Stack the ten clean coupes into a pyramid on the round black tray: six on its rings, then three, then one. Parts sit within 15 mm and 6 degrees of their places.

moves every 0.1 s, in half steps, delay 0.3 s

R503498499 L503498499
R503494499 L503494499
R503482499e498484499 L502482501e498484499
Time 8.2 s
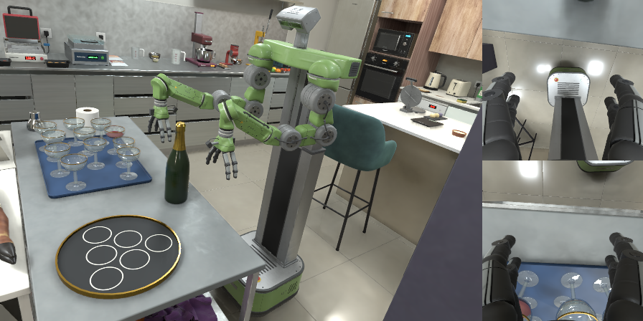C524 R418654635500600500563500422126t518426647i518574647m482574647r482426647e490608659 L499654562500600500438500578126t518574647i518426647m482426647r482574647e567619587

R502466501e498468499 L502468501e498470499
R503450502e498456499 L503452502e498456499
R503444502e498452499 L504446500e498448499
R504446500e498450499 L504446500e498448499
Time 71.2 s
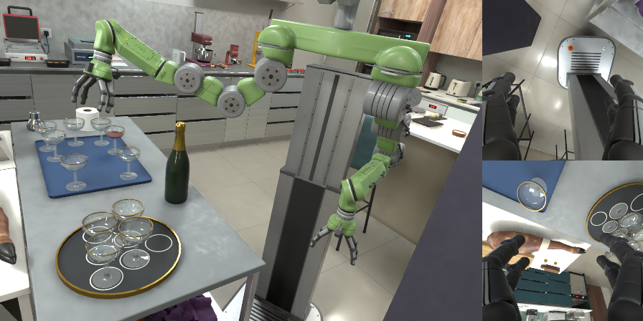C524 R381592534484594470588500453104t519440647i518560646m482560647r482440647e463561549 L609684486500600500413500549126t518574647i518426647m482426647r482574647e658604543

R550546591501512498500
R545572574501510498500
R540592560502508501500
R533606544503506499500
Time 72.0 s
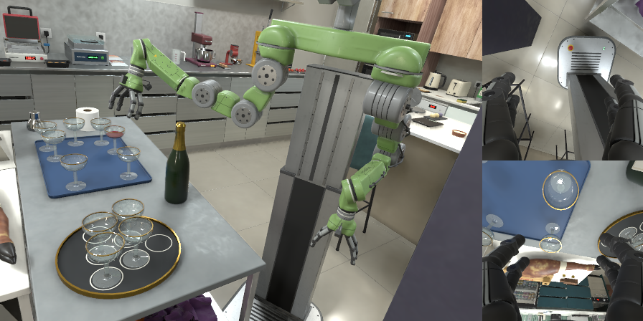C524 R397611570478594473578500438104t519440647i518560646m482560647r482440647e478579563 L609684486500600500413500549126t518574647i518426647m482426647r482574647e658604543

R506586502
R504562501
R503542499
R501518498
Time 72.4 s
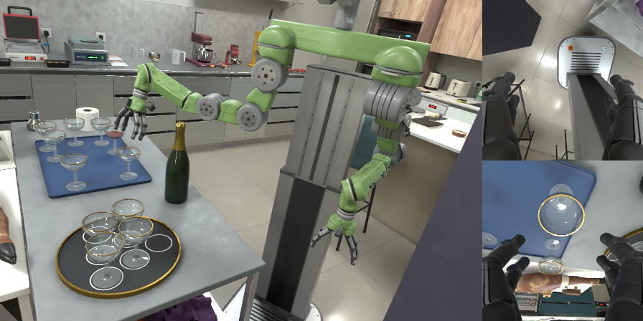C524 R399634574478594473577500437104t519440647i518560646m482560647r482440647e483591564 L609684486500600500413500549126t518574647i518426647m482426647r482574647e658605543

hold
hold
hold
hold
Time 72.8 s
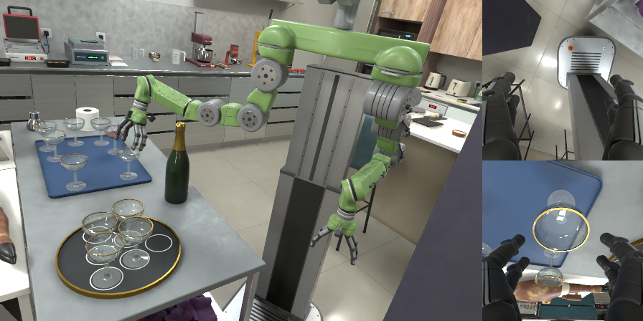C524 R399643574478594473577500437104t519440647i518560646m482560647r482440647e484595563 L609684486500600500413500549126t518574647i518426647m482426647r482574647e658605543

hold
R501498496
hold
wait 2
R500514500
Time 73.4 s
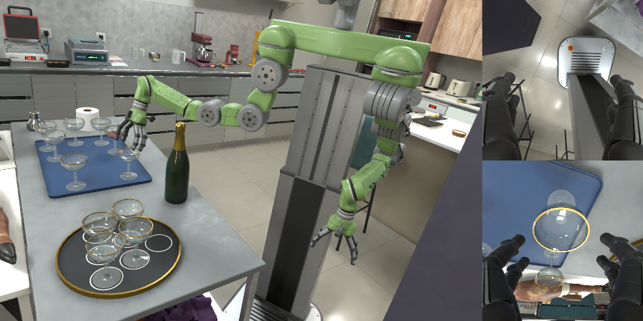C524 R399643574478594473577500437104t519440647i518560646m482560647r482440647e484595563 L609684486500600500413500549126t518574647i518426647m482426647r482574647e658605543

R498532499
R499546497
R501546498t500503499i500497500m500497500r500503500
R503536499t500509499i500491500m500492500r500508500
R503524499t500512500i500487500m500488500r500512500
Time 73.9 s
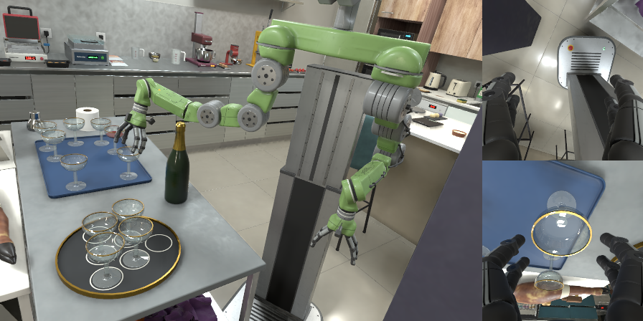C524 R399648574478594473577500437104t519440647i518560646m482560647r482440647e484596563 L609684486500600500413500549126t518574647i518426647m482426647r482574647e658605543

R503512499i500487500m500488500r500512500
Rt500496500i500499500m500499500r500501500
Rt500500501i500491501m500494501r500506501
Rt500507500i500483500m500487500r500514500
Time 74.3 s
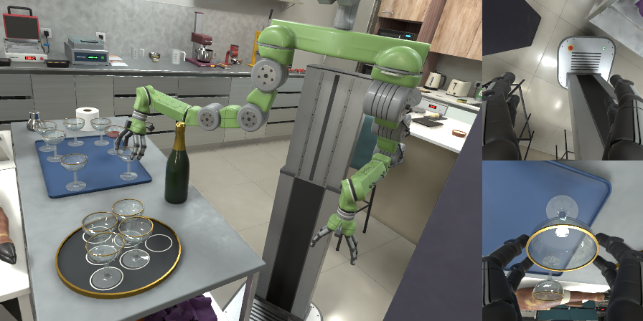C524 R399655574478594473577500437087t519449647i518552646m482551647r482449647e485599563 L609684486500600500413500549126t518574647i518426647m482426647r482574647e658605543

Rt500512500i500479499m500481499r500521499
R501498498i500480499m500484499
R501488498
R503472499
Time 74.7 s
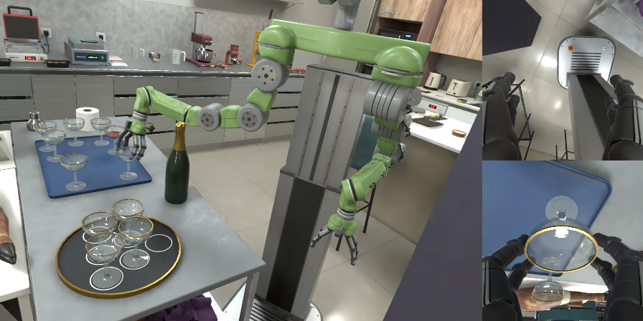C524 R399655574478594474577500437084t519448647i518549647m482546647r482451647e485599563 L609684486500600500413500549126t518574647i518426647m482426647r482574647e658605543

R500444500500500500500
R501418498
R500396496500502500500
R498386493
R493378489500504500500
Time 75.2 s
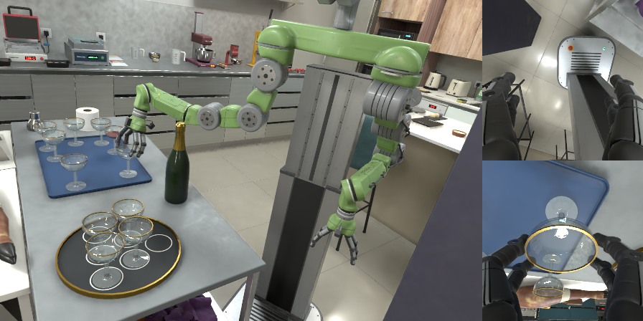C524 R399650574478594473577500436084t519448647i518549647m482545647r482451647e484598563 L609684486500600500413500549126t518574647i518426647m482426647r482574647e658605543

R490378486500504500500
R485378482500506500500
R482380474500508500500e472426494 Le501502498
R475386463501512498500
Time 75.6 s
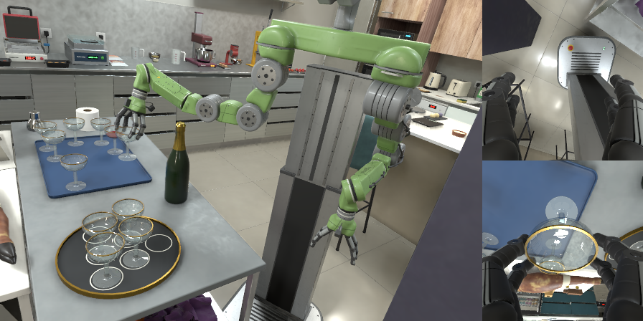C524 R398628573478594474576500435084t519448647i518549647m482545647r482451647e482589563 L609684486500600500413500549126t518574647i518426647m482426647r482574647e658605543

R469392452500516500500
R461404439500524500500
R455422426500528500500
R452450410500534500500
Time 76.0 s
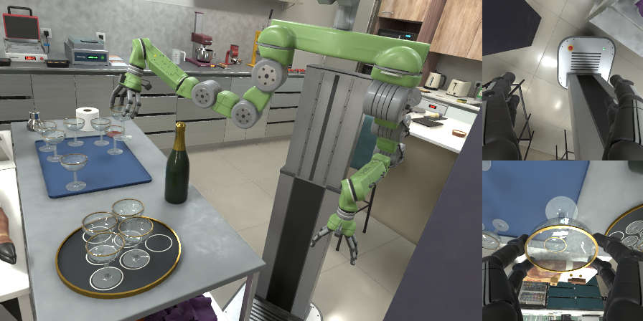C524 R394604568476594476572500431084t519448647i518549647m482545647r482451647e477575562 L609684486500600500413500549126t518574647i518426647m482426647r482574647e658605543

R454476400499538502500
R460502394499540502500
R469512393499540502500
R479518394499540502500
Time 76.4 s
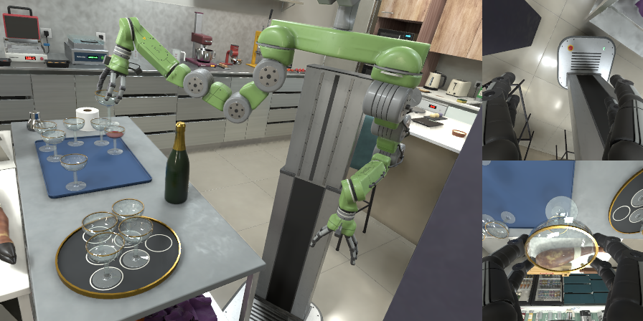C524 R384589554473594481557500418084t519448647i518548647m482545647r482451647e468566555 L609684486500600500413500549126t518574647i518426647m482426647r482574647e658605543

R490520396499540502500
R501520398500542500500
R510520397500542500500
R520522399499540502500
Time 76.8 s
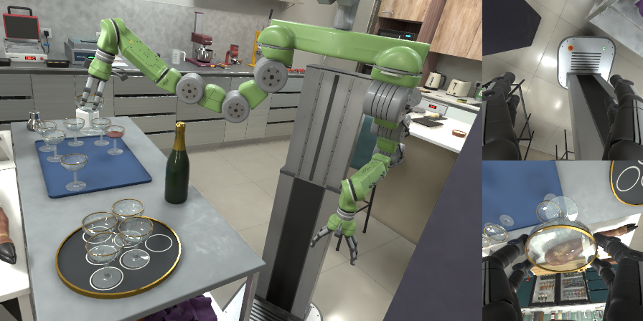C524 R377591532468594489532500405084t519448647i518548647m482545647r482451647e464570542 L609684486500600500413500549126t518574647i518426647m482426647r482574647e658605543

R529522400499540502500
R539526399500540500500
R548526400500540500500
R557530404498540499500e530512441
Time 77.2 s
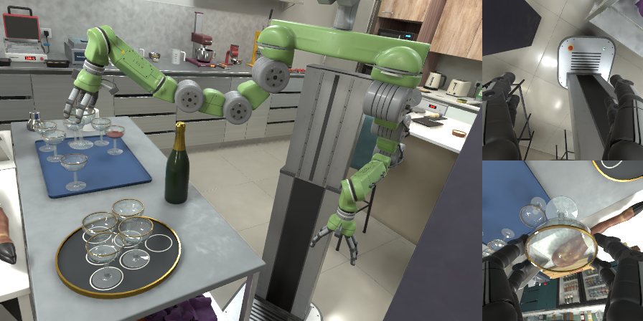C524 R378596511466594499503500400084t519448647i518548647m482545647r482451647e465573528 L609684486500600500413500549126t518574647i518426647m482426647r482574647e658605543

R564534407498540499500e532514443
R569536411500536500500e537516447
R572544416500534500500e537522452
R564546432500528500500
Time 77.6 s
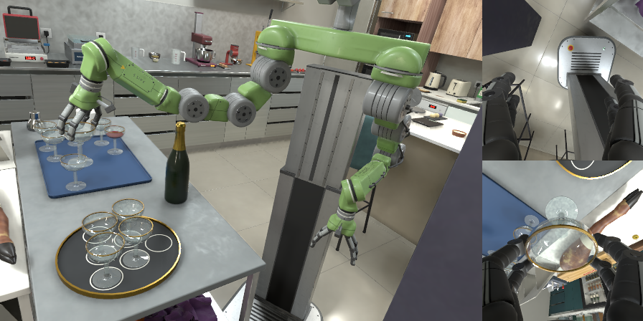C524 R386602491467594509475500403084t519448647i518548647m482545647r482451647e470577515 L609684486500600500413500549126t518574647i518426647m482426647r482574647e658605543

R553550449500522500500
R534540472498512499500
R517530489498506499500
R504514500
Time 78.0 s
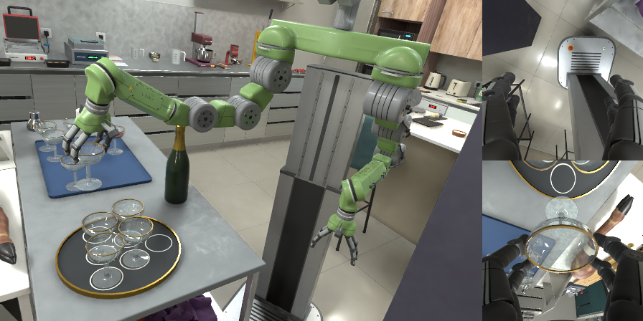C524 R400611474470594517452500412084t519448647i518548647m482545647r482451647e477581505 L609684486500600500413500549126t518574647i518426647m482426647r482574647e658605543

hold
hold
hold
hold
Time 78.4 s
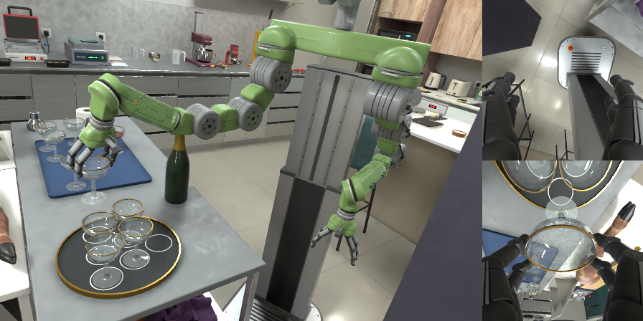C524 R404618470471594518447500415084t519448647i518548647m482545647r482451647e479585504 L609684486500600500413500549126t518574647i518426647m482426647r482574647e658605543

hold
R503496503
hold
hold
R503496503
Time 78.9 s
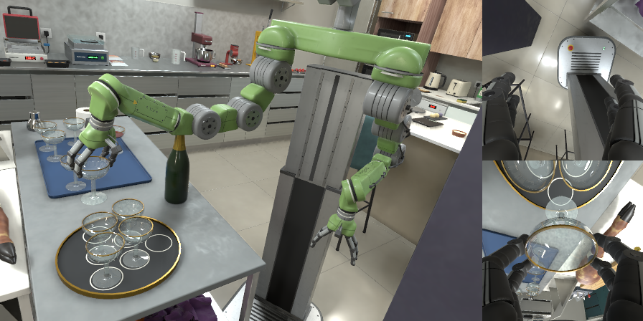C524 R404618470471594518447500415084t519448647i518548647m482545647r482451647e479585504 L609684486500600500413500549126t518574647i518426647m482426647r482574647e658605543

hold
hold
R505520504
R507544505
R507576505
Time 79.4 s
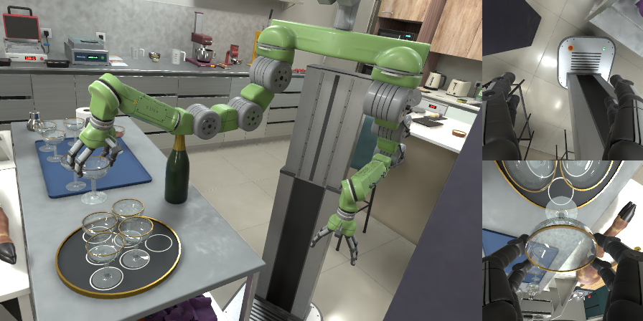C524 R404618471471594518447500415084t519448647i518548647m482545647r482451647e479585504 L609684486500600500413500549126t518574647i518426647m482426647r482574647e658605543

R502590501
R502604501
R502598501
R504584501
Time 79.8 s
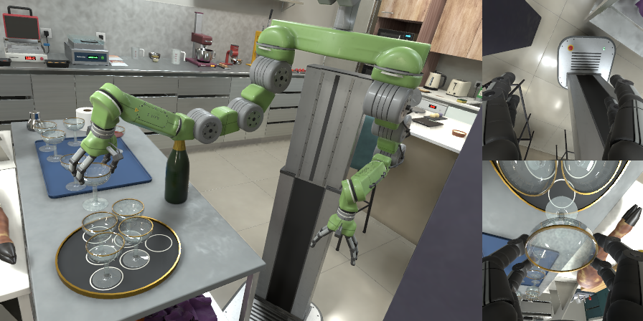C524 R404627471471594518447500415084t519448647i518548647m482545647r482451647e481590505 L609684486500600500413500549126t518574647i518426647m482426647r482574647e658605543

R504562501
R504538501
R504522501t499508501i501486500m501489500r501515500
R502510501t500503500i500495500m500496500r500505500
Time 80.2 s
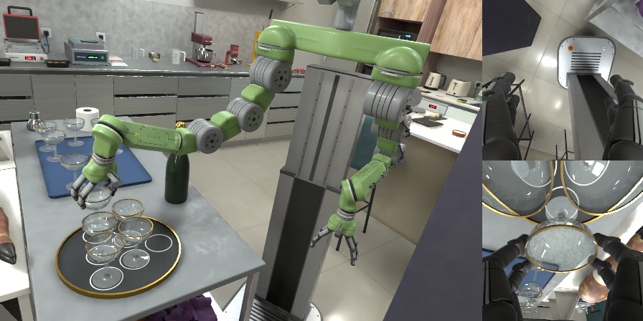C524 R404647471472594518447501415084t519448647i518548647m482545647r482451647e483599506 L609684486500600500413500549126t518574647i518426647m482426647r482574647e658605543

R502504501t500499500i500501500m500501500r500499500
Rt500499500i500501500m500501500r500499500
Rt500498500i500502500m500502500r500498500
Rt500498500i500502500m500502500r500498500
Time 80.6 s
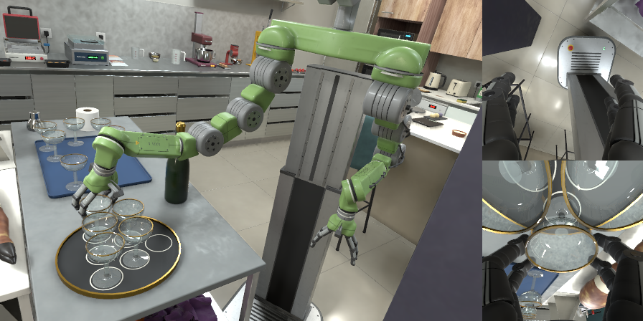C524 R404654471471594518447500415085t519448647i518549647m482546647r482451647e483601507 L609684486500600500413500549126t518574647i518426647m482426647r482574647e658605543

R503498503t500495500i500505500m500507500r500494500
R503488503t500492500i500509500m500512500r500490500
R502474501t499495500r500493500
R502450501
R501430503
